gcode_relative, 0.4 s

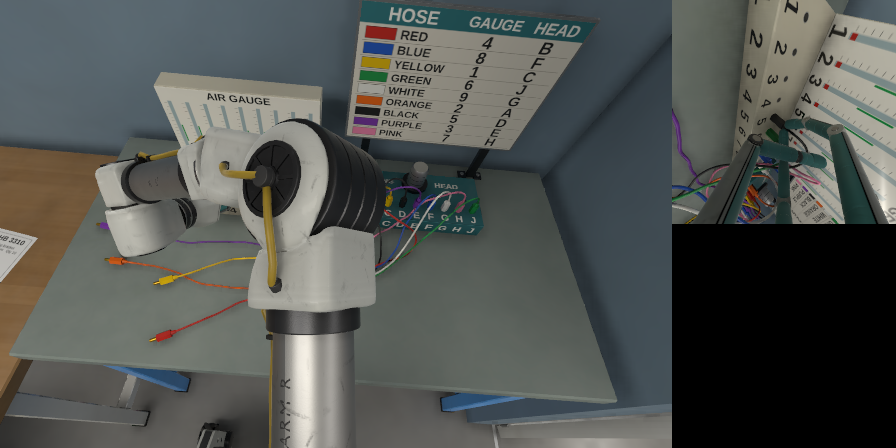R 709 14 75, 77 -28 -57, 54 -19 82, 34, tips 0 53 154, 8 4 199, -7 4 199. Base. Camera 236 -191 692, 54 -1 -84, 7 -100 6

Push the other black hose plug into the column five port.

G91 G1 X-0.1 Y-0.2 Z0.5 A0.0 B0.2 C0.0 S30.9
M100 (index) 10.7 4.1 2.6
M100 (middle) -10.5 4.2 3.1
